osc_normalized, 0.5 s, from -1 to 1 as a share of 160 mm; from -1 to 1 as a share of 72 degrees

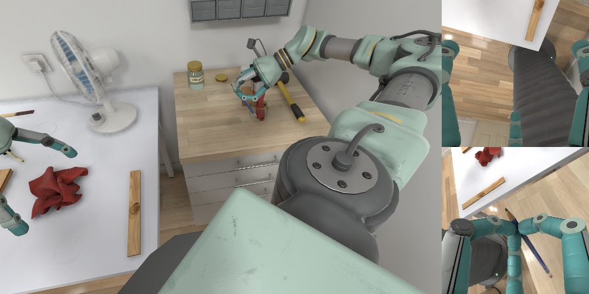R 363 -576 211, 60 53 -60, -2 -74 -68, 3, tips 0 -9 133, 11 6 132, -7 3 133. L 451 -41 307, 0 0 -100, 0 -100 0, 142, tips 0 82 147, 71 -41 147, -71 -41 147. Camera 69 -68 628, 37 -54 -76, -82 -57 0

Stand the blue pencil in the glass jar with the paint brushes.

[-0.132, -0.338, 0.116, 0.096, -0.283, -0.406, 1.00, 0.000, 0.000, 0.000, 0.000, 0.000, 0.000, 0.000, 0.000, 0.000, 0.000, 0.000, 0.000, 0.000, 0.000, 0.000, -1.00, 0.000, 0.000, 0.000, 0.000, 0.000, 0.000, 0.000, 0.000, 0.000]
